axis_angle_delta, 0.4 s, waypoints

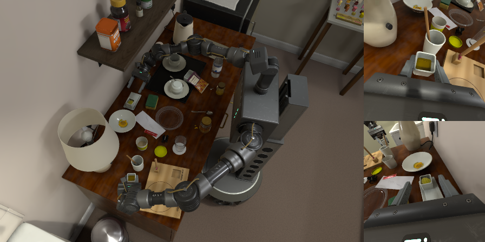R 744 -114 108, 26 88 -40, 96 -29 0, 70. L 608 443 90, 19 -78 -59, -98 -22 -1, 44. Base. Camera 342 865 1458, 4 -51 -86, -98 -18 6

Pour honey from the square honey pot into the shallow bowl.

right position: 0.0 0.0 0.1; rotation: 0.19 0.02 -0.98 0.6
left position: -4.5 -4.0 7.0; rotation: 0.77 -0.26 0.59 6.8; gripper: 3.4
base: 0.0 0.0 0.0
